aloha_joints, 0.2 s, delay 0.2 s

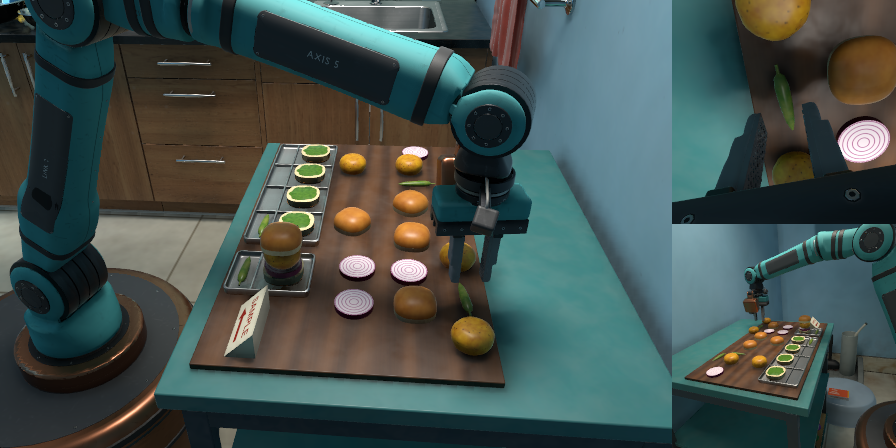R joints 15 19 85 0 75 -113, 821 -204 64, 0 0 -100, -99 -14 0, 30. Base. Camera 712 -794 518, -10 83 -55, 99 11 -1
[0.263, 0.339, 1.484, 0.000, 1.312, -1.970, 0.27, 0.000, 0.000, 0.000]

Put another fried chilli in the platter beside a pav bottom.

[0.263, 0.343, 1.504, 0.000, 1.288, -1.970, 0.27, 0.000, 0.000, 0.000]
